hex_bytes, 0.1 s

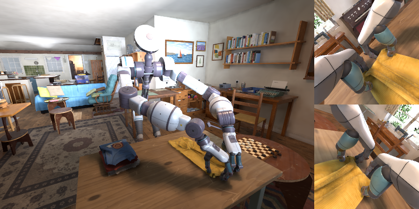R 285 520 585, -2 100 1, 84 2 -54, 41, tips 21 27 153, 30 89 154, 6 89 154. L 375 520 642, 0 100 3, -9 -3 100, 42, tips 21 -26 154, 30 -89 155, 6 -89 154. Base. Camera 1308, 0 27 96, 100 2 0

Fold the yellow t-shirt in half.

800800800800800800A5480080080080080080080080080080080080080E7FF7FFA337F97F37F2800800800800800800800800800
